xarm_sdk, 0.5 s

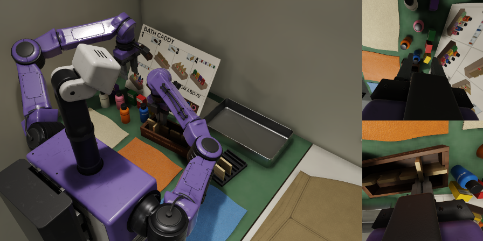R 480 142 66, 0 0 -100, -10 99 0, 7. L 504 326 202, 0 0 -100, 100 -2 0, 45. Base. Camera -251 -552 1062, 55 45 -70, 63 -78 0
right.set_servo_cartesian([479.7, 141.5, 66.0, -179.8, -0.3, -174.0])
right.set_gripper_position(62)
left.set_servo_cartesian([503.9, 326.4, 202.2, 180.0, 0.0, 89.0])
left.set_gripper_position(406)
base.move(0.0, 0.0, 0.0)

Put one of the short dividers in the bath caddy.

right.set_servo_cartesian([479.7, 141.7, 53.3, -180.1, 0.1, -174.0])
right.set_gripper_position(0)
left.set_servo_cartesian([504.1, 326.3, 202.2, 180.0, 0.0, 89.0])
